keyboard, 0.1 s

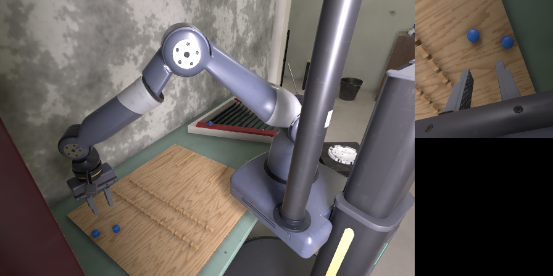R -320 528 488, 1 100 1, -73 1 -69, 33. Base. Camera 615, -1 53 85, 100 3 0

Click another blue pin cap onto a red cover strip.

> a7 f9 s11
